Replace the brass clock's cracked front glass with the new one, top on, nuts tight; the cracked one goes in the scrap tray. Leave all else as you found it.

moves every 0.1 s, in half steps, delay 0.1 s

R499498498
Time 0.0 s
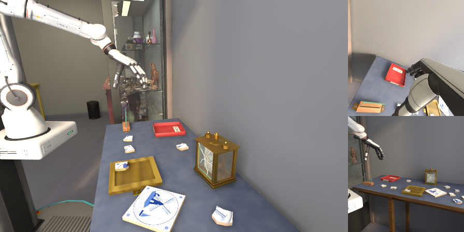C517 R440532501500600500600500495137t521485675i530648677m506649678r482650673l460647646e321447443

B501497500
B504490500
B509480500
B514470500
B517462500
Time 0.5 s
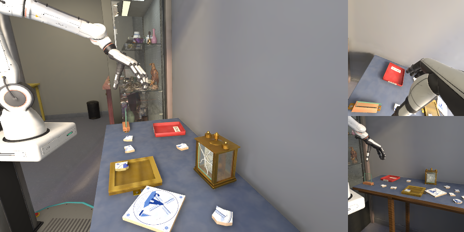C517 R443532493501600500600499495137t521484675i530648677m506649678r482650673l460647646e324447435

B520454500
R499500498 B523448500
B525444500
B526441500
B527440500
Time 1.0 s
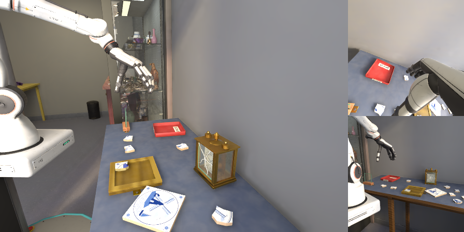C517 R455532463500600500600500495137t521484675i530648677m506649678r482650673l460647646e336447406

B527439500
B526442500
B524445500
B521451500
B518458500
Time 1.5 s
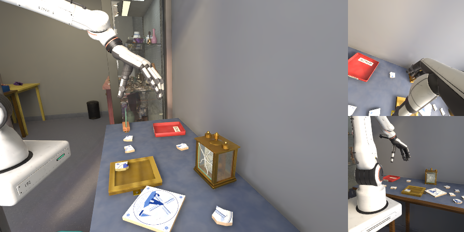C517 R467532431500600500600500495137t521484675i530648677m506649678r482650673l460647646e348447374

B515467500
B511475500
B507484500
B503494500
hold
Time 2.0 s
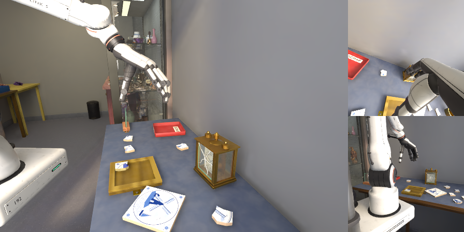C517 R472532419500600500600500495137t521484675i530648677m506649678r482650673l460647646e353447362

hold
hold
hold
hold
Rr500498500
Ri502500500m501500500r500472500l501489505
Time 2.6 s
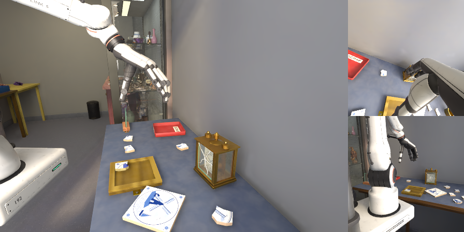C517 R472532420500600500600500495137t521485675i530648677m506649678r482650673l460647646e353447362

Ri503500500m502500500r501427480l505450508
Ri503500500m503500500r503413438l510414480
Rr503442426l509423439
Rr502480450l506461437
Rl501494462
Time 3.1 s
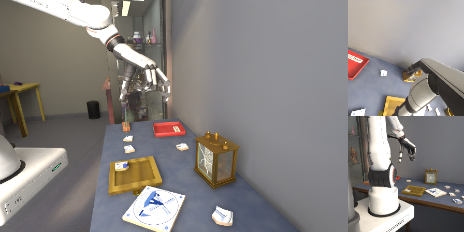C517 R472532420500600500600500495137t521484675i533648677m509649678r485557606l470553610e353447362

Rr501500497
Rt500502501i500494501m500497500r500501494l500502494
R506500494t500508501i500489501m500492500r500501494
R515502489500498500500t500513502i500486501m500488500
R527506480t500514501i501489500m500488500
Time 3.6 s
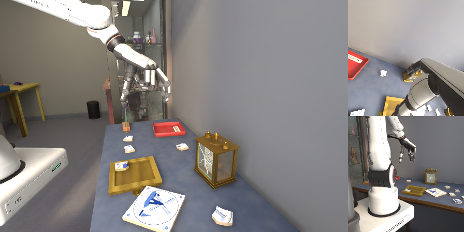C517 R473533419500600500600500495132t521488676i533639678m509644678r486557595l470556585e353447362

R540508474500496500500i501489500m500488500
R556510466500494500500i500489500m500488500
R568512458502494499500t500502498i500489500m500488500
R578516450501494497500t500508500i500489500m500488500
R585518446499494498500t500511500i500489500m500488500
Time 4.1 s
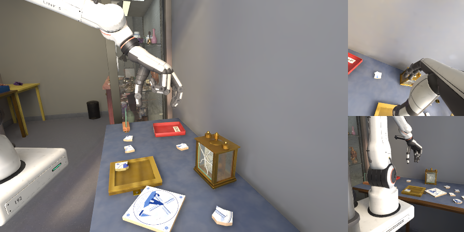C517 R487536411499600500600501500100t522502677i534621678m509624678r486557594l469556585e360447367

R588518443499494498500t500512500i500489500m500488500
R590516442501492497500t500510500i500488500m500488500
R589516445501492497500t500510500i500488500m500488500
R589518445501494496500t500511500i500487500m500488500
R587518445499494496500t500510500i500487500m500488500
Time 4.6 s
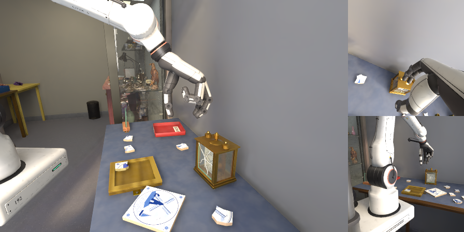C517 R512541396498600500600502508064t522519677i534602678m509605678r486557594l469556585e380448371

R589516445499492496500t500511500i500494500m500489500
R580516450501492497500t500511500i500495500m500495500
R571514455501494497500t500512500m500496500
R559510461501496496500t500503500m500499500
R545506470t500509498i499495498m500494498r500501498l501500498
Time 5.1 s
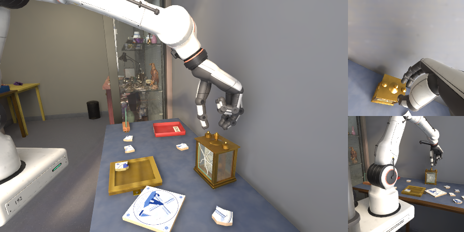C517 R534546382498600500599501515036t522536677i534592678m509593678r486557594l469556585e401456369

R530504482499498498500t500502500i500500499m500499500r500501500l501500500
R518502490499498498500t500504499i500499499m500499499
R507500496t501512497i499496499m500496498r500500497l500500498
Rt502522493i499490497m500490496r500500496l500500496
R497498499t501519495i499491498r500500496l501500496
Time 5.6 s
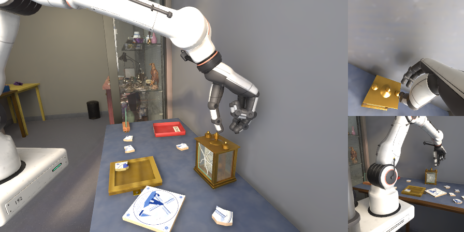C517 R540547378499600500599501516021t522546675i533587677m509588676r486557592l470556583e408460368

Rt499491503i501506502m500506503r500500503l500499503
Ri501510503r500500503l500500503
Rr500500503
Rr500500501l501500501
hold
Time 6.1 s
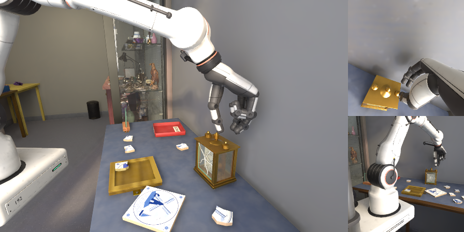C517 R541547378500600500599500516029t522542676i534591678m509591678r486557594l470555584e408460368

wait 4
R496496499
hold
R497496499
hold
hold
R496506499
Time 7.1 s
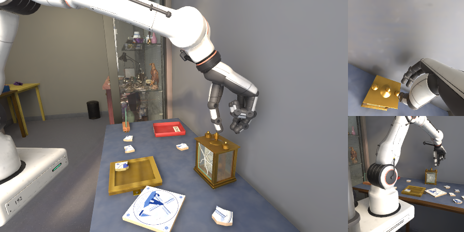C517 R540547378500600500599500516029t522541676i534591678m509591678r486557594l470555585e408459368

R493514498
R493526498
R495534497
R496540499500498500500
R497534499
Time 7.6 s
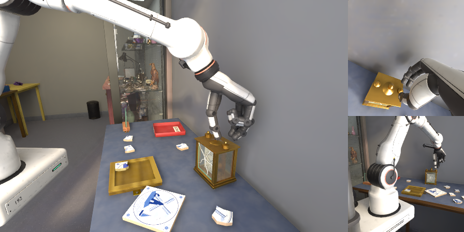C517 R539554378500600500599500516029t522541676i534591678m509591678r486557594l470555585e408460368

R497526499
R497518499
R497510499
R497506499
hold
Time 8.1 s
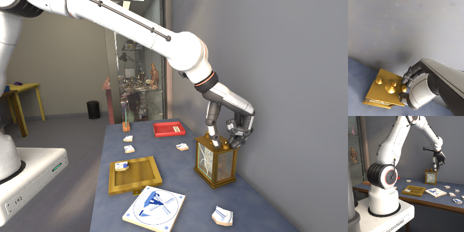C517 R539559378500600500599500517029t522541676i533591678m509591678r486557594l470555585e410461368

hold
Rt500505500i500496500m500495500
hold
Ri500495500m500495500
Rt500504500i500495500m500495500
R498500501500498500500i500496500m500495500
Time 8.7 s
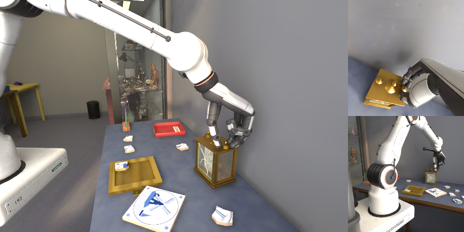C517 R539559378500600500599500517020t522546676i534587678m509586678r486557594l470555585e410461368

Rt500503500i500495500m500498500
Rt500499500i500495500m500500499
R497502499500498500500i500495500
R497502499500490500500t500504499i500499499m500496499
R496502499500482500500t500511497i499498498m500494498r500501497l500501497
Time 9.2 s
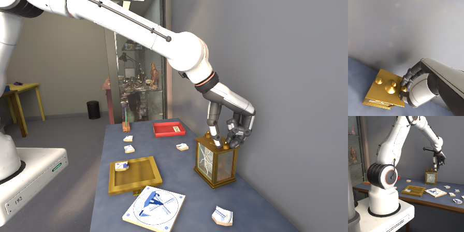C517 R540559378500600500598500519017t522545677i534581679m509585678r486557594l470555585e410461368

R496500499503470501500t501516496i499495498m500492498r500500496l501500496
R497500499503462501500t501516496i498494498m500492497r500500496l501501496
R497498499502458499500t500514496r500500496l501501496
R497498499502454499500r500500496l501501496
R498498501502452499500r500500496
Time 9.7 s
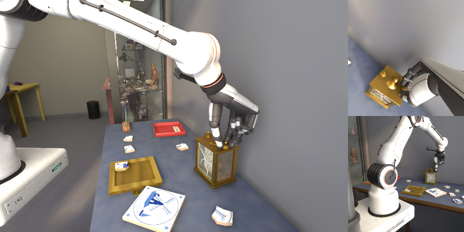C517 R539559378500600500587500550013t523549676i533582678m509583678r486557588l470557579e414464365

R499498498503454501500r500501496l500501497
R500498500503454501500r500501496l500501497
R498498501503454501500
R497496499500458500500r499501496l500501497
R498496501500464500500
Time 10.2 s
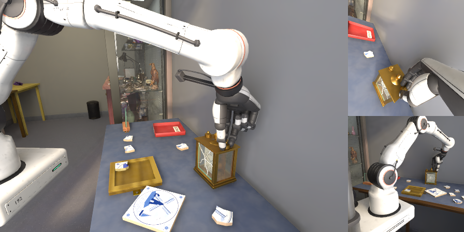C517 R539559378500600500557500582013t523548676i533581678m509583678r486558583l470558575e424472361

R498496501501472502500
R500498500503480501500i500495498r500502499l500501499
R500498500503490501500
hold
Rt498514496r499502499
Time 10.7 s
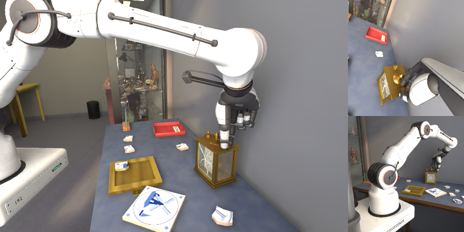C517 R540559378500600500539500592013t523548676i534581677m509583678r486560580l469560572e430480359

hold
Rt499511497i499497499m500494497r500501499
R498496501t500504499i500499500m500498499r500499500
R498496501500504500500t500499500i500501500m500501500
R498494501500516500500t500499500i500501500m500501500
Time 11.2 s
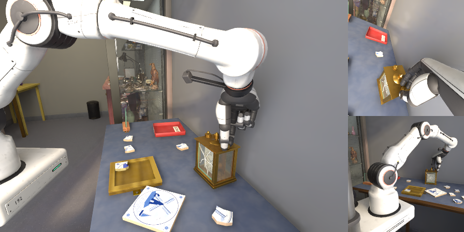C517 R540559378500600500540500592014t523547677i534582678m509583678r486560580l469560572e430480359

R496494499500528500500t500499500i500502500m500502500
R496496499499540498500t500498500i500503500m500502500
R497496499497552499500t500496500i500504500m500504500
R497496499497560499500
R496496499499564498500t500499500i500503500m500504500r500499502l500499502
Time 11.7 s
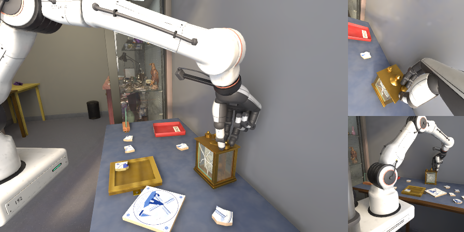C517 R540559378499600500570501572022t522543677i534585677m509588678r486560580l469560572e423471361

R496498499499560498500i500503501r501496504
R497498499497556499500t499501500r500498509l501497507
R497498499497550499500r500499506l501498504
R497496499497546499500i500501500r500500505l501498507
R497496499497544499500m500499500r500500503l501499506
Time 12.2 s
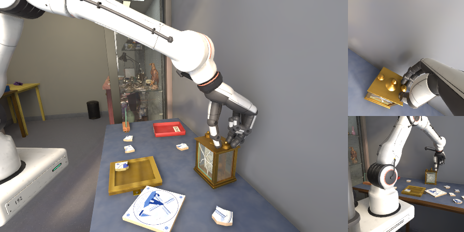C517 R539559378499600501596501527026t521543677i534589678m509591678r486557588l469557578e412462366

R498498501497542499500r500500503l501499506
R498498501496542499500r500500503l500500503
R497498499496540499500r500500503l500500501
R499496498497542499500r500500503
R497498499497546499500
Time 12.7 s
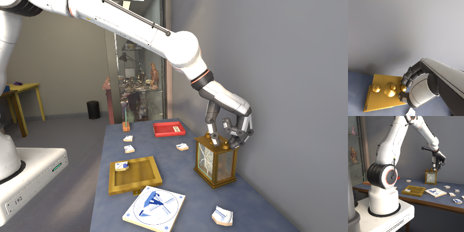C517 R539559378500600501599501487026t521543677i534590678m509590678r486557592l469556584e408460370

R497498499497546499500
R499498498497540499500
R501498497496530501500
R499500498496516501500
hold
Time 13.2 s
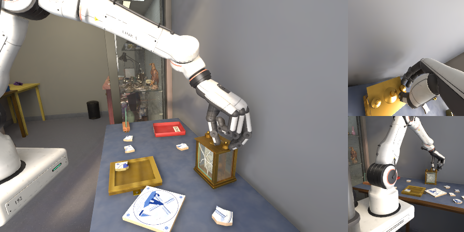C517 R539559378500600501588500453026t521543677i534590678m509590678r486557594l470556584e410461375

hold
hold
R501498502
R502498506
hold
hold
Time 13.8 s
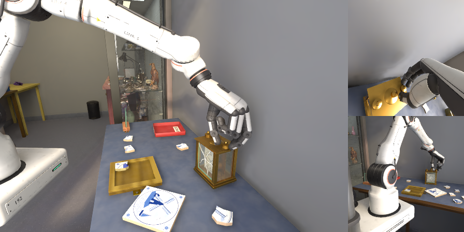C517 R540559379500600500588500453026t521543677i534590678m509590678r486557594l470556584e411462375

hold
Rt500506500i500494500m500494500
R497498499500498500500
Rt500506500i500494500m500494500
Rt500505500i500494500m500499499
R497498499502498499500t500500499i500494500m500500499
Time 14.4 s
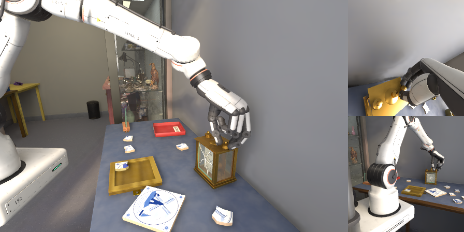C517 R540559379500600500589500453016t521548677i534584678m509586679r486557594l470556584e411462375

R497500499502496499500t500503499i499498499m500496498
R497500499500486500500t501507498i499498498m500493498r500500497l501500498
R497498499500474500500t501509498i499497498r500500496l501501496
R496498499500462500500t501509498m500494498r500500496
R496498499502454499500t500510497i499495498m499493497r500500496l501501496
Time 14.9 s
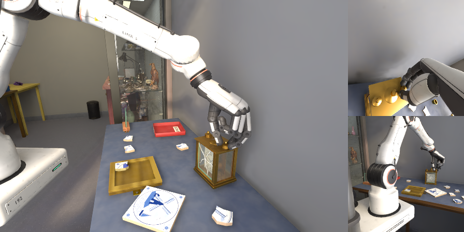C517 R540559379500600500594500467013t522550677i534582678m509585679r486557591l470556582e409460373

R497500499502456499500r500500496l501501497
R497500499502456499500r500500496l501501497
R497498499502456499500r499501496l500501497
R499498498503458501500r499501496l500500497
R499500498503458501500t499509497m500494498r500501496l500500497
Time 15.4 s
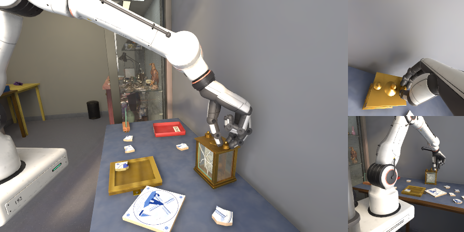C517 R539559378500600499600500505012t522550676i534582678m508584678r486557586l470558577e409460370

R497500499504458499500i499496499r500501496l500501497
R497498499504454499500
R498498501503450501500
R500498500503444501500r499502499l500501499
R500498500504440499500
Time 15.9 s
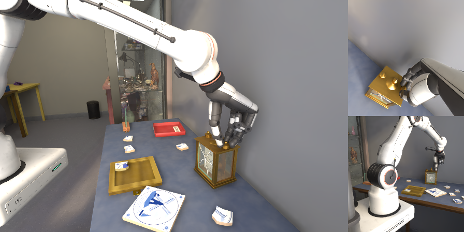C517 R539559378500600499587501550012t522550676i534581678m508584678r486558581l469559573e416465364

R499498498504436501500
R500498500503440501500i499497499r500502499
R500500500503450501500t499507498i499499500m501497499r500501500
R498498501503460501500t498506499r500500502l501499502
R498498501503470501500
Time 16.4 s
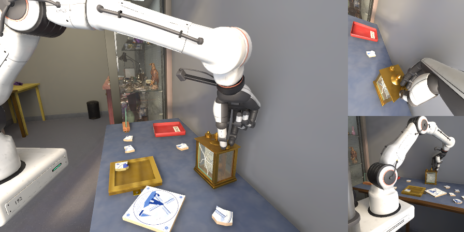C517 R540559378501600499552501585012t522549676i534581678m509583678r486561580l469560572e426474360

R498500501503484501500t498507498m500497499r500499503l501498503
hold
hold
hold
Rt500504499i500499500m500499499
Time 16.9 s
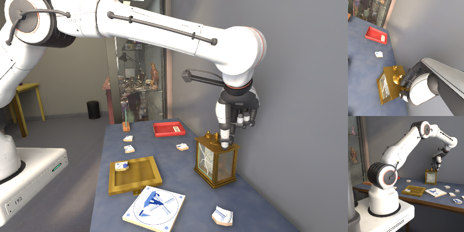C517 R540559378500600500540500592013t521548677i533581678m509584679r486559583l469558576e430479359

R498498501500504500500t500500501i500501500m500499500
R498498501500514500500t500499500m500501500
R498496501500526500500t500499500i500502500m500502500
R496496499500542500500t500498499i500503500m500503500
R496498499498552501500t500498500i500503500m500503500
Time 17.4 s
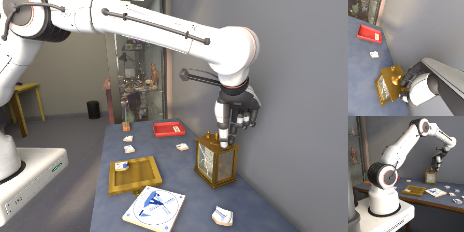C517 R540558378500600500553500585017t521546677i533583678m509585679r486559583l469558576e427476360

R496498501498560501500t500495500i500506500m500505500r500499503l500499502
R498498501499564498500t500497500r500498507l500498506
R497496499499562496500i500504500m500502499
R496496499497554499500r500499506l501499505
R496496501497550499500t500501500
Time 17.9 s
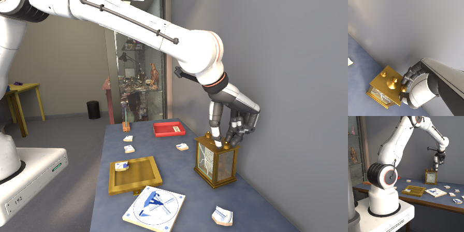C517 R539559378499600501592500540026t521542677i533589678m509590678r486557590l469555582e413463365

R498498501497546499500r500500503l501500503
R498496501497544499500
R497498499497542499500
R499496498497542499500
R498498501498542501500
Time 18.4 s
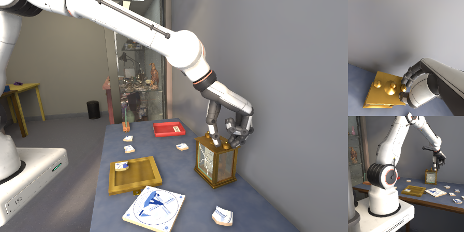C517 R539559378500600501600500499026t521543677i533590678m509590678r486557593l470555585e409460370

R500496500497542499500
R500498500496544499500
R497498499496546501500
R499498498497542499500
R499498498497530499500
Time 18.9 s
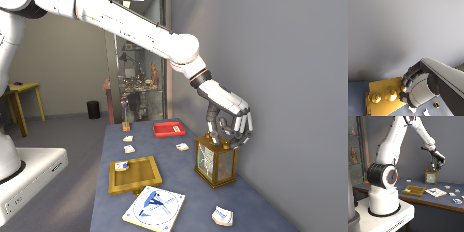C517 R539559378500600501591500459026t521543677i533590678m509590678r486557593l470555585e410461374

R499498498498516501500
R499498498498506501500
hold
hold
R497498499t500504500i500498500m500498500
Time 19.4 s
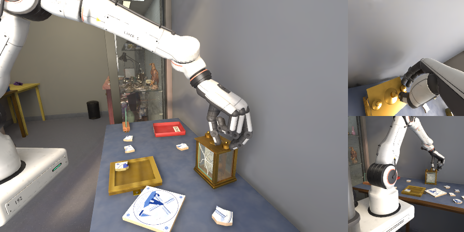C517 R540559378500600500588500452026t521543677i533590678m509590678r486557593l470555585e411462375

R497498499500498500500t500506500i500496500m500495500
Rt500506500i500496500
R497498499500498500500t500505500i500495500m500495500
Rt500501500i501500500m500495500
R497498499500496500500t500503499i500499500m500499500
R497498499500486500500t501506498i499498499m499499499r500500498l500500498
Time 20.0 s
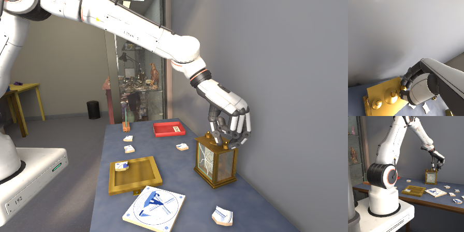C517 R539559378500600500589500454016t521549677i534586678m509585678r486557593l470555585e411461375

R497498499500474500500t501508497i499496498m499498498r500500496l501500496
R497498499500462500500t500506498i499497499r500500496
R497498499502454499500t500507498i500496499r500500496l501501496
R497498499502454499500t500507498m500497499r500500496l501501496
R499498498502456499500t500508498i499495499r500501496
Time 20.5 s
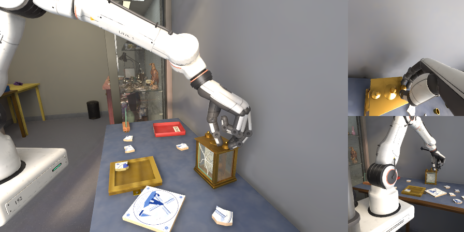C517 R539559378500600499599500484014t521550676i534586678m508585677r486557588l470556580e409460371

R500498500502458499500t500508498r500501496l500501497
R499498498504458499500r500501496l500501497
R497498499504458501500t501509498i499495499m500496499r499501496l500501497
R498498501503458501500i500495498r499501496l500501497
R500500500502454499500
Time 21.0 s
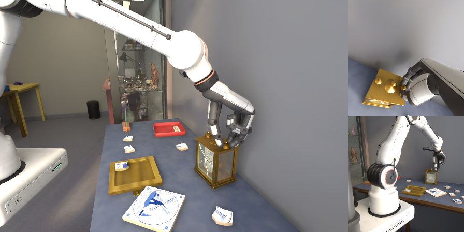C517 R539559378500600499598501520013t521551676i533585678m508584678r486558583l470558575e411461368

R498500501504450499500r500502498l500501498
R498498501504446499500
R498500501503440501500
R500500500503436501500t501510497i499498500r499502499l500501500
R498500501503440501500t501507498i499500500m500499499r499501500l500500501
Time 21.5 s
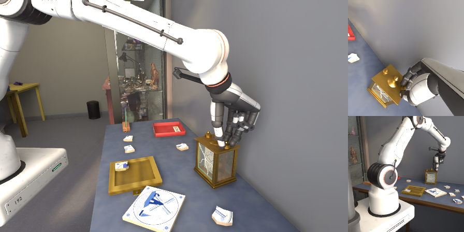C517 R540559378500600499572500569012t521550677i534583677m508583678r486560580l469559572e421470362

R498500501503448501500r500500502l501499502
R498500501503458501500
R498500501501470502500t500506498i500499500r500499503l501499503
R496500501501484502500
hold
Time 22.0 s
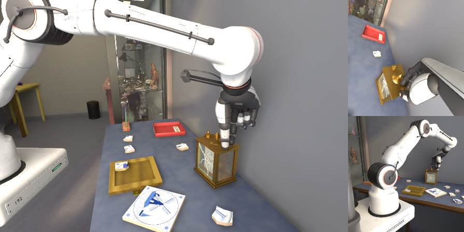C517 R540559378501600500541500591013t522550677i533584677m508584677r486560582l469558575e429478359

Rr500500501
hold
Rt500505499
R496500501499502503500t500502500m500499500
R496498501499506503500t500499500i500501500m500501500r500500499
R496498501500516500500t500499500i500502500m500502500
